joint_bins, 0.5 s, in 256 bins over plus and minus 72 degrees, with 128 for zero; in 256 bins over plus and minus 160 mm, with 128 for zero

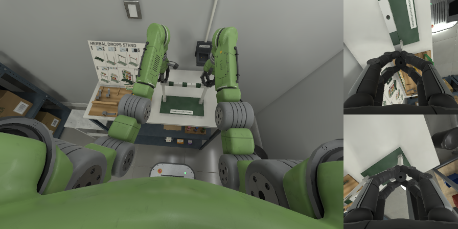R joints -3 14 71 25 125 141 -110, 594 -168 231, 0 0 -100, -52 -86 0, 0, tips 19 -6 147, 18 5 147, -18 6 147, -18 -6 146. L joints -11 21 55 39 118 151 111, 598 94 230, 0 0 -100, -95 31 0, 0, tips 19 6 147, 18 -9 147, -18 -7 147, -18 9 147. Torso joints 810. Base. Head 4 63. Camera 97 4 796, 44 3 -90, 7 -100 0

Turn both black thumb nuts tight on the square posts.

128 131 112 148 114 145 216 0 128 131 126 128 123 124 128 123 124 128 133 124 128 125 143 110 139 114 36 0 128 118 121 128 144 118 128 142 119 128 111 118 128 128 128 128 128 128
